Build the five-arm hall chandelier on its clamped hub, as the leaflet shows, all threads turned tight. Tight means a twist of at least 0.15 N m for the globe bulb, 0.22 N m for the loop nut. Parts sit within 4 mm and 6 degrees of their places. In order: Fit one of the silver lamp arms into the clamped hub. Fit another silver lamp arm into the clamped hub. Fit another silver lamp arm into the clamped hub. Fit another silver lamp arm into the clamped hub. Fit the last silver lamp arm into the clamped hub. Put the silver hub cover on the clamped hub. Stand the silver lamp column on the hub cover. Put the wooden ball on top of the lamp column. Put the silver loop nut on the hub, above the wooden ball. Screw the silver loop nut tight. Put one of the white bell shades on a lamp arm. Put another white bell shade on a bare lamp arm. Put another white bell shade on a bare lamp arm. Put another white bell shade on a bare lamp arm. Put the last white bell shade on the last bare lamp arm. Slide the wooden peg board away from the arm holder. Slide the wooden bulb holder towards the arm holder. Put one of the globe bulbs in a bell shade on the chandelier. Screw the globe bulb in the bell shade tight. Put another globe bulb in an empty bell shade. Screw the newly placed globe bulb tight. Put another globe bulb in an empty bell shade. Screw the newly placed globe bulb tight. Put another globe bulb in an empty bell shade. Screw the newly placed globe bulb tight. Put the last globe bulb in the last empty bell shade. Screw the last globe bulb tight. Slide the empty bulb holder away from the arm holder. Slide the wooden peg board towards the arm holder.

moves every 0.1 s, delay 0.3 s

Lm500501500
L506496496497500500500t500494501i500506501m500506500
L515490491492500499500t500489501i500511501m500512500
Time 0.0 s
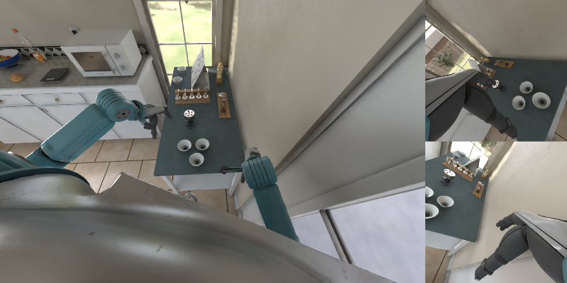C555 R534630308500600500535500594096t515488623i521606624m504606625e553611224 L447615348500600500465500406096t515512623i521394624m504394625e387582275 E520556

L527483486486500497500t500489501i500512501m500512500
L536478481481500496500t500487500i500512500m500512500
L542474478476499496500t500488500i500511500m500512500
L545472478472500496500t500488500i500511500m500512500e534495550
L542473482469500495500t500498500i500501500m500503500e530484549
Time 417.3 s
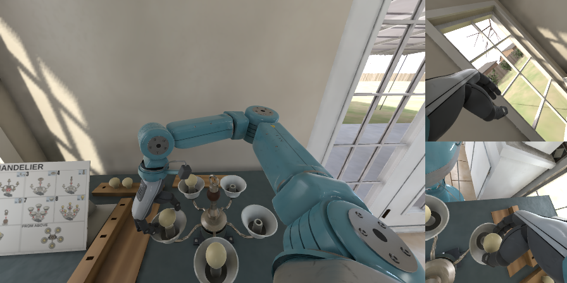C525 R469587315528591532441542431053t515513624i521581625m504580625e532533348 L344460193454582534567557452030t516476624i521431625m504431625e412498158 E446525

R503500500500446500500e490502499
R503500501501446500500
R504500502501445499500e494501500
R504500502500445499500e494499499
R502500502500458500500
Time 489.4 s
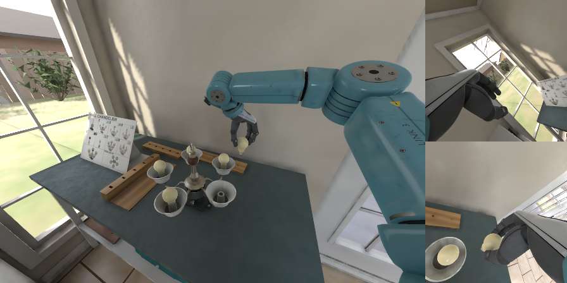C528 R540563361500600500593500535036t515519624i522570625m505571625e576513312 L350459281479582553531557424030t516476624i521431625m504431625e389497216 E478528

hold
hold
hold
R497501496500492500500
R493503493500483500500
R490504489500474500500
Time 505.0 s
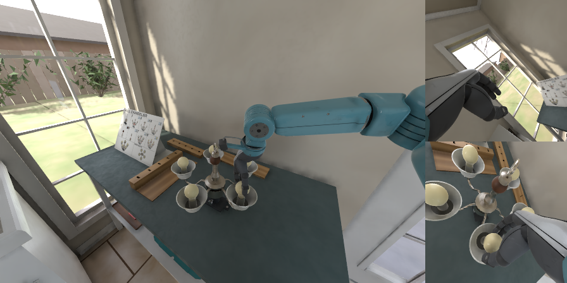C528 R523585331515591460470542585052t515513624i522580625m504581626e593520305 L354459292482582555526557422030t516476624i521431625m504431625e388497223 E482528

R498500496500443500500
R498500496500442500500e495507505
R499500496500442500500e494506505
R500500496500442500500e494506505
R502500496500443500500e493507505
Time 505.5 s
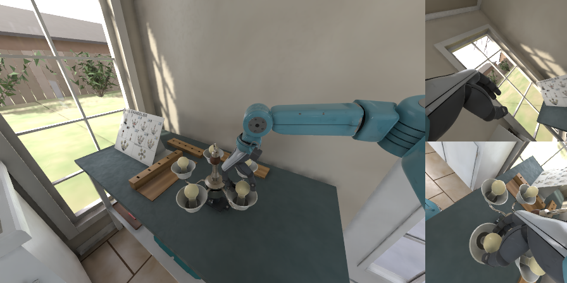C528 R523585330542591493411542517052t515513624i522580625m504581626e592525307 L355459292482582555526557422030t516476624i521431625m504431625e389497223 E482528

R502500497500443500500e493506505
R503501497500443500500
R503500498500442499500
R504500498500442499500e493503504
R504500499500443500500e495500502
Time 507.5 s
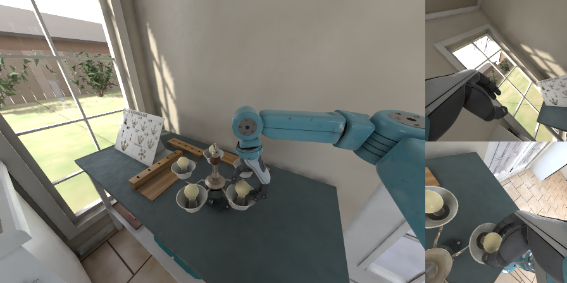C528 R524585330461591517583542464051t515513624i522579625m504580626e588532311 L355459292482582555526557422030t516476624i521431625m504431625e388497223 E482528

Rt500504500i500496500m500495500
Ri500496500m500494500
Rt500499500i500501500m500494500
R500500500500504500500t500504499i499498500m500499499
R499500499500523500500t501512498i499493499m501497498e499497500
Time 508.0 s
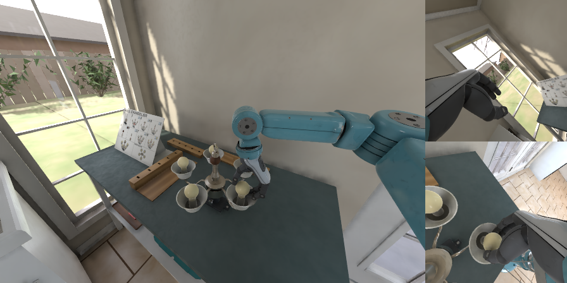C528 R524585330461591517583542463038t515519625i522573625m504572626e588532311 L355459292482582555526557422030t516476624i521431625m504431625e388497223 E482528

R498501498501544500500t501515497i499491498m501497498
R497500497501554500500m500496499e496497501
R497500497500557500500t502514497i500491498m500494498
R496500498499557500500t502516497i500489498m500493498e500495499
R496500499499557500500t502517496e501497499
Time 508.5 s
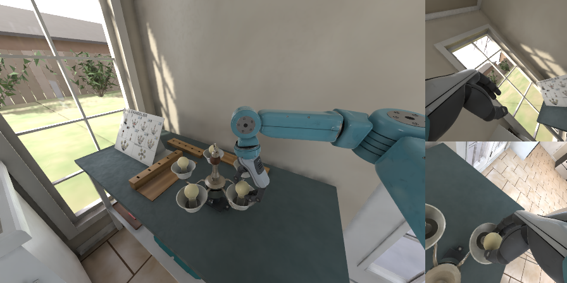C528 R524585330479590537546543422036t515521624i521573625m504572625e587531311 L355459292482582555526557422030t516476624i521431625m504431625e389497223 E482528

R496500500500557500500t503519496i499488498e504498498
R496500501500558500500e505496497
R496500502500558500500m500493498e506494496
R497500503500557500500i499488497e507496496
R498500503500557500500
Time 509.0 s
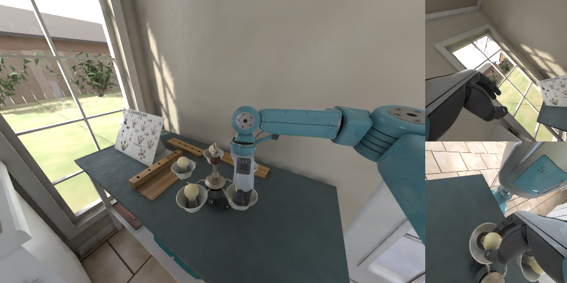C528 R524585330517591539464542417035t515521624i522572625m504571625e587529310 L355459292482582555526557422030t516476624i521431625m504431625e389497223 E482528

R498500504500558501500e509495495
R499500504500558501500e507492494
R499500504500557500500e507492494
R500500504500557500500e507492494
R501500504501557500500e506491494
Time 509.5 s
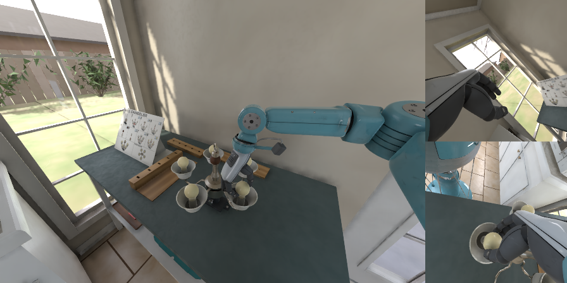C528 R523585330542591504410542490035t516521624i522572625m504571625e591526308 L355459292482582555526557422030t516476624i521431625m504431625e389497223 E482528

R502500504501558500500e504492495
R503500504500558501500e503492495
R503500503500558501500e503491495
R504500502500557500500
R504500501501557500500
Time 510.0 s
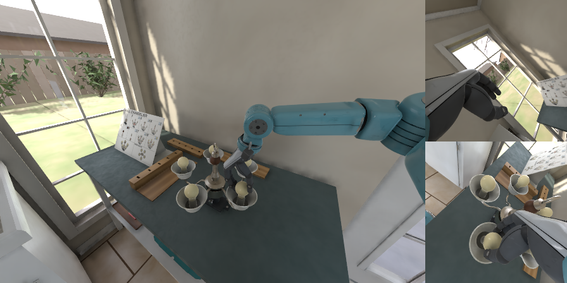C528 R524585331526590466446543572035t516521624i522572625m504571625e593522305 L355459292482582555526557422030t516476624i521431625m504431625e389497223 E482528

R504500501501558500500e495489498
R504500500500558500500e492488499
R504500499500557500500e491490500
R503500498500557499500t501519495e490493502
R503500498500558499500
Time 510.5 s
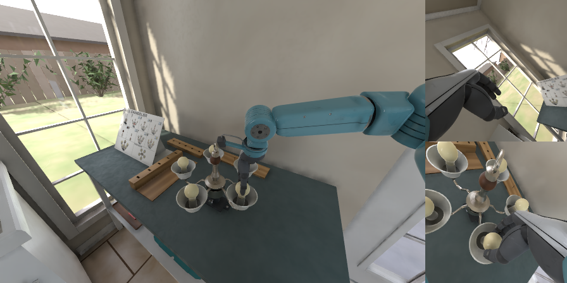C528 R524585331479590463544543579035t516521624i521572625m504571625e592517304 L355459292482582555526557422030t516476624i521431625m504431625e389497223 E482528

R503500497500558500500e488491501
R502500497500554500500
R501500498500534499500
R501500499500513499500
hold
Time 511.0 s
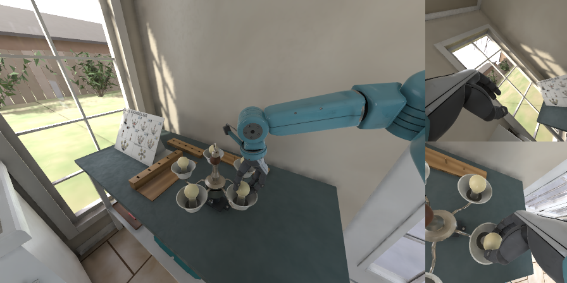C528 R524585331458590494589543513035t515521624i521572625m503571625e587513305 L355459292482582555526557422030t516476624i521431625m504431625e389497223 E482528

hold
R500500500499500500500t502515497i499491498m501496499
Rt501505500i500497500m500498500
Rt500499500i500501500m500501500
R500500501500496500500t500499500i500501500m500501500
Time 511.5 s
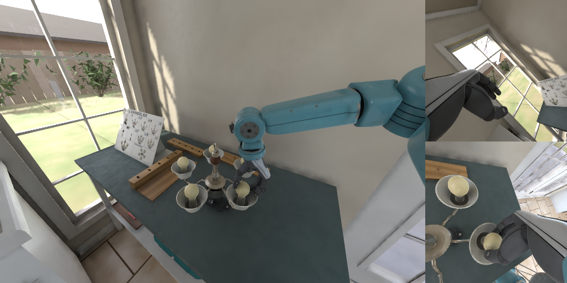C528 R524585331458591499591542502035t515521624i521572625m504571625e586513305 L355459292482582555526557422030t516476624i521431625m504431625e389497223 E482528

R500500502500477500500t500499500i500502500m500502500
R499500503500456500500t500498500i500502500m500502500
R498500504500445500500t500495500i500506500m500507500e510507499
R497500504501443500500t500493500i500506500m500508500e509505498
R496500502500443501500t500495500e510506498
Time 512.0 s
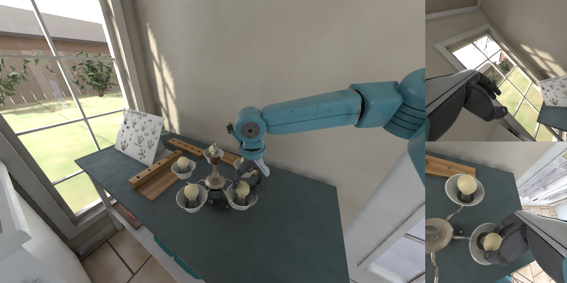C528 R524585331460591485585542530041t515518624i521574625m503573625e587515305 L355459292482582555526557422030t516476624i521431625m504431625e389497223 E482528

R496500501500444500500t500498500e509508499
R496500501500444500500e508509500
R496500500500443500500m501500500e505509501
R496500499500443500500e505508501
R497500498500444500500e503509502
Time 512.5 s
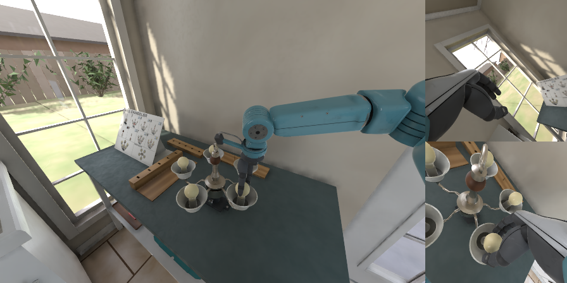C528 R523585331496591458509542590053t515513624i521580625m503581626e592518304 L355459292482582555526557422030t516476624i521431625m504431625e389497223 E482528

R497500498500444500500
R497500497500443500500
R498500497500443500500e498508504
R499500496500443500500
R499500496500443500500
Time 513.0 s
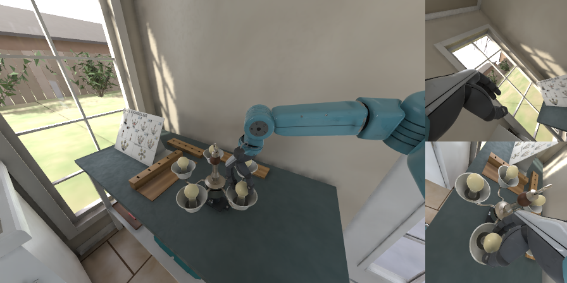C528 R523585331532591472433543561053t514513624i521580625m504581626e593524306 L355459292482582555526557422030t516476624i521431625m504431625e389497223 E482528

R500501496499443500500e495507506
R501501496500443500500e493505505
R502500496500443500500e492505505
R503500497500444500500e492505505
R503500498500444500500
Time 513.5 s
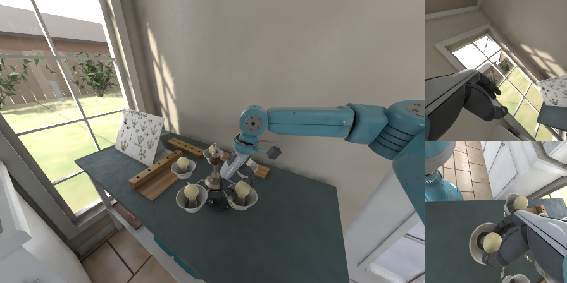C528 R523585330539591517417542465053t514513624i521580625m504581626e590527308 L355459292482582555526557422030t516476624i521431625m504431625e389497223 E482528

R503500498500443500500
R504500499500443500500e494502503
R504500500500443500500e495500502
R504500501500443499500e496501502
R504500501501444499500e499502501
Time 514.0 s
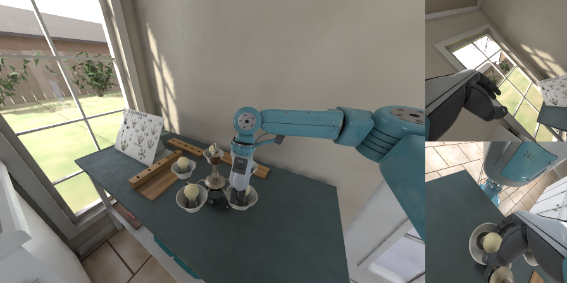C528 R524585330510591541478542412053t514513624i521580625m504581626e587530310 L355459292482582555526557422030t516476624i521431625m504431625e389497223 E482528

R503500502500444500500e502503500
R503500503500443500500
R502500503500447500500
R501500502500466500500
Re501497499
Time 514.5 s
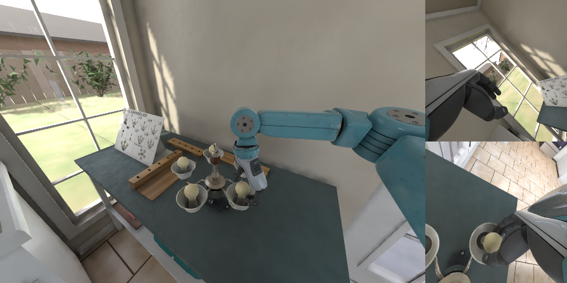C528 R524585330470591530564542436053t514513624i521580625m504581626e587531311 L355459292482582555526557422030t516476624i521431625m504431625e389497223 E482528

hold
hold
hold
Rt501505500i500495500m500495500
R500499500500501500500
